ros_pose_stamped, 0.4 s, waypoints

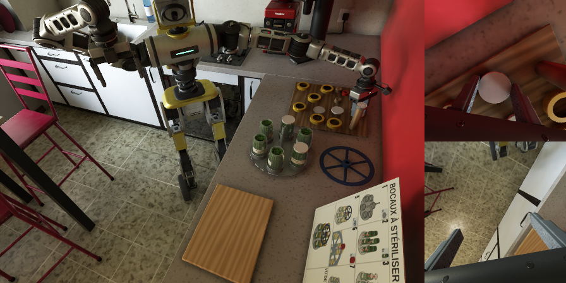R 330 -240 1298, 0 0 -100, 0 100 0, 110. L 425 682 926, 14 3 -99, 19 -98 0, 51. Base. Camera 1106 -112 1725, -68 12 -73, 27 96 -10
right_pose: {position: {x: 0.3301, y: -0.2397, z: 1.2978}, orientation: {x: 0.000, y: 1.000, z: 0.000, w: 0.000}}
right_gripper: {position: 0.1100}
left_pose: {position: {x: 0.4253, y: 0.6824, z: 0.9263}, orientation: {x: -0.993, y: -0.094, z: -0.069, w: 0.006}}
left_gripper: {position: 0.0508}
base: {forward: 0.0000, left: 0.0000, turn_left: 0.000}

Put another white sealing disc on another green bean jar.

left_pose: {position: {x: 0.4321, y: 0.6626, z: 1.0484}, orientation: {x: -0.994, y: -0.089, z: -0.070, w: 0.007}}
left_gripper: {position: 0.0378}
